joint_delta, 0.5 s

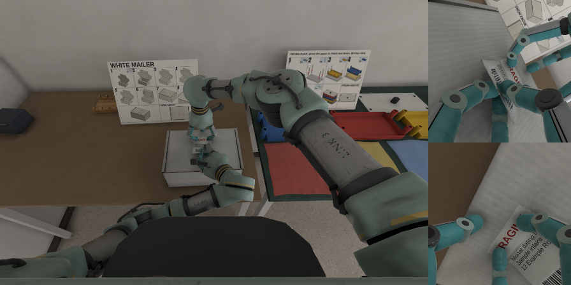R joints 86 -8 -121 47 125 -74 -108, 597 48 136, 7 0 -100, -100 -5 -7, 42, tips 0 -29 146, 25 14 146, -25 14 146. L joints 27 1 -68 98 12 -140 -57, 498 40 151, 78 45 -43, 46 4 89, 0, tips 0 8 147, 6 -4 147, -7 -4 147. Torso joints 495. Base. Head 0 52. Camera 102 0 723, 61 0 -79, 0 -100 0

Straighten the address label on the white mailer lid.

R499499500499499502499501t500500500i499500500m500500500 L500500500500500500500507t500504500i504498500m496498500 B500500500
